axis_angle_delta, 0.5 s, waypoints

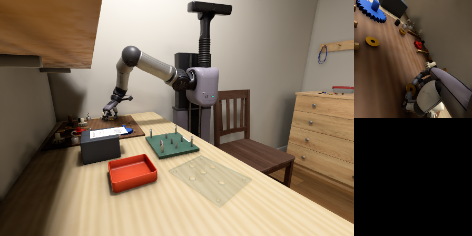R -49 -540 793, 0 0 -100, 56 -83 0, 11, tips 14 22 91, 15 56 92, 5 37 55, -8 35 49. Base. Camera 945 -478 1043, -92 32 -25, 33 95 0

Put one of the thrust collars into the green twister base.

position: 17.0 7.3 3.3; rotation: 0.00 0.01 1.00 31.8; gripper: 0.0; thumb: 0.0 0.2 -0.1; index: 0.0 -0.3 -0.2; middle: 0.0 0.0 0.0; ring: 0.0 0.0 0.1
